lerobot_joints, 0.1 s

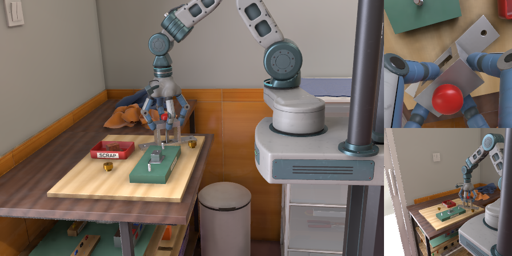R joints 78 -76 24 110 0 46 59, 466 -175 89, 0 0 -100, 48 -88 0, 37, tips 0 -28 155, 45 0 157, 0 29 156, -47 0 157. Torso joints 566. Base. Camera 194 1112 502, 14 -94 -31, -99 -13 -4
{"j1.pos": 78.0, "j2.pos": -75.7, "j3.pos": 24.0, "j4.pos": 109.8, "j5.pos": -0.4, "j6.pos": 46.1, "j7.pos": 59.4, "grip.pos": 23, "thumb_x.pos": 0.0, "thumb_y.pos": -27.7, "thumb_z.pos": 155.2, "index_x.pos": 45.0, "index_y.pos": 0.0, "index_z.pos": 157.3, "middle_x.pos": 0.0, "middle_y.pos": 28.5, "middle_z.pos": 156.3, "ring_x.pos": -46.9, "ring_y.pos": 0.0, "ring_z.pos": 157.0, "t1.pos": 565.7, "forward.pos": 0.0, "left.pos": 0.0, "turn_left.pos": 0.0}

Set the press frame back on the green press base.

{"j1.pos": 78.0, "j2.pos": -75.7, "j3.pos": 23.8, "j4.pos": 109.7, "j5.pos": -0.4, "j6.pos": 46.3, "j7.pos": 59.3, "grip.pos": 14, "thumb_x.pos": 0.0, "thumb_y.pos": -5.5, "thumb_z.pos": 143.2, "index_x.pos": -0.3, "index_y.pos": 0.0, "index_z.pos": 135.7, "middle_x.pos": 0.0, "middle_y.pos": -6.6, "middle_z.pos": 133.9, "ring_x.pos": -1.8, "ring_y.pos": 0.0, "ring_z.pos": 136.3, "t1.pos": 565.9, "forward.pos": 0.0, "left.pos": 0.0, "turn_left.pos": 0.0}
